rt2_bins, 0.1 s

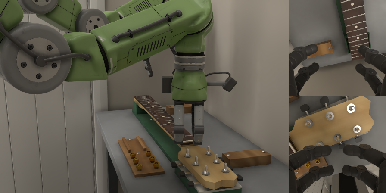R 394 -81 960, 0 0 -100, -31 -95 0, 16, tips 18 -16 130, 18 16 131, -18 15 130, -18 -14 130. L 482 412 1015, 0 0 -100, -97 26 0, 66, tips 19 41 146, 18 -41 146, -18 -41 146, -18 41 146. Base. Camera 159 -706 1222, 22 94 -24, 97 -23 0

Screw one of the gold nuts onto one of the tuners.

0 128 128 128 128 128 128 224 128 128 128 128 128 128 128 128 128 128 128 128 128 128 128 128 128 128 121 128 128 128 128 128 128 128 128 128 128 128 128 128 128 128
